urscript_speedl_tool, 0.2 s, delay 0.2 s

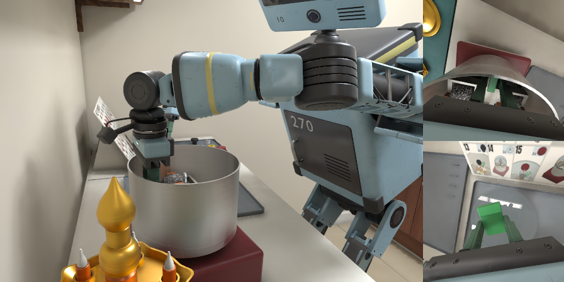R -200 358 1288, -13 93 -34, -67 17 72, 43. L -118 277 562, -1 100 0, -43 0 90, 27. Base. Camera 1261, 1 28 96, 100 -2 0

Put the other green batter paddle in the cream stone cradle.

speedl(in_tool([0.181, -0.213, 0.031, 0.36, 0.24, -0.54]), a=5) # right
rq_move(179) # right
speedl(in_tool([-0.011, 0.016, -0.167, -0.09, 0.00, 0.00]), a=5) # left
rq_move(193) # left
set_base([0.000, 0.000, 0.00])
